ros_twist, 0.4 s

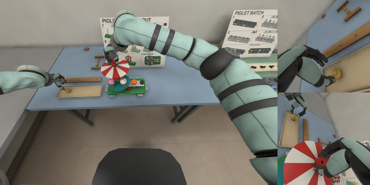R 542 130 198, 0 0 -100, 61 79 0, 19, tips 14 23 104, 20 54 105, 6 55 105. L 506 442 62, -1 3 -100, -92 -39 0, 35, tips 12 -15 105, 20 -63 105, 5 -64 105. Base. Head 1 46. Camera 170 4 518, 54 1 -84, 2 -100 0

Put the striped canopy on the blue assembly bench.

right_twist: {linear: {x: 0.000, y: -0.001, z: 0.070}, angular: {x: 0.00, y: 0.00, z: 0.00}}
right_gripper: {position: 0.003}
right_thumb: {thumb_x: 0.000, thumb_y: 0.009, thumb_z: -0.003}
right_index: {index_x: -0.002, index_y: -0.005, index_z: -0.001}
right_middle: {middle_x: 0.001, middle_y: -0.005, middle_z: 0.000}
left_twist: {linear: {x: 0.000, y: 0.000, z: 0.000}, angular: {x: 0.00, y: 0.00, z: 0.00}}
left_gripper: {position: 0.036}
left_thumb: {thumb_x: 0.000, thumb_y: 0.000, thumb_z: 0.000}
left_index: {index_x: 0.000, index_y: 0.000, index_z: 0.000}
left_middle: {middle_x: 0.000, middle_y: 0.000, middle_z: 0.000}
cmd_vel: {linear: {x: 0.000, y: 0.000}, angular: {z: 0.000}}
head: {pan: 0.00, tilt: 0.00}
